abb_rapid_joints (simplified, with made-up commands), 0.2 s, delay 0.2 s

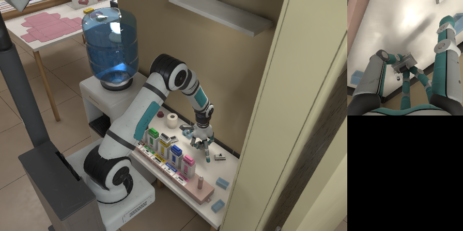R joints -8 48 99 -2 29 21, 612 69 67, 6 -1 -100, 98 -19 6, 23, tips 0 -23 146, 101 -33 139, 7 16 144, -7 16 145, -100 -33 140. Torso joints 785. Base. Camera -191 -551 1185, 51 53 -68, 74 -68 3
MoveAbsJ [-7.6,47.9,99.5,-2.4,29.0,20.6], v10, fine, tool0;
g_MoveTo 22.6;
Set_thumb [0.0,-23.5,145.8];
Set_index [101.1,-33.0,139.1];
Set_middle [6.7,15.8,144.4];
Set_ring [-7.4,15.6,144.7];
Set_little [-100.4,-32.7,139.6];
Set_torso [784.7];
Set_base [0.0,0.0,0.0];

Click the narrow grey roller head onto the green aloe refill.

MoveAbsJ [-15.9,30.1,114.9,-2.2,32.6,19.9], v400, fine, tool0;
g_MoveTo 8.0;
Set_thumb [0.0,9.5,121.7];
Set_index [100.5,-32.5,139.7];
Set_middle [0.4,-10.9,127.4];
Set_ring [0.6,-11.5,126.7];
Set_little [-99.6,-32.4,140.5];
Set_base [-0.1,0.0,0.0];
